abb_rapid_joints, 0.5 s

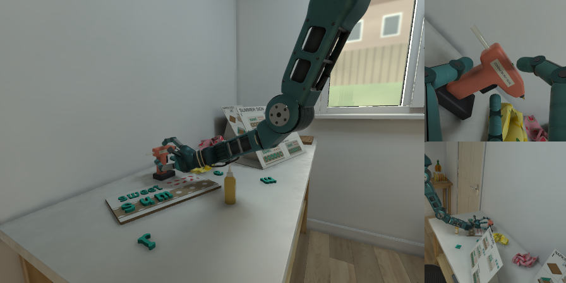R joints 3 15 53 89 -46 -38, 649 83 98, 99 16 2, 13 -88 45, 67, tips 0 -42 152, 36 21 152, -36 21 152. Torso joints 743. Base. Camera -29 463 287, 72 -67 -19, -68 -73 -3
MoveAbsJ [2.5,14.9,53.0,88.9,-45.8,-37.6], vmax, fine, tool0;
g_MoveTo 66.8;
Set_thumb [0.0,-42.3,151.6];
Set_index [35.8,20.6,151.7];
Set_middle [-36.0,20.8,151.6];
Set_torso [743.3];
Set_base [0.0,0.0,0.0];

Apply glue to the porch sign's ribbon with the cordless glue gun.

MoveAbsJ [1.6,21.5,42.4,93.1,-44.9,-43.0], vmax, fine, tool0;
g_MoveTo 69.1;
Set_thumb [0.0,-43.0,151.6];
Set_index [37.7,21.2,151.0];
Set_middle [-37.1,21.4,150.8];
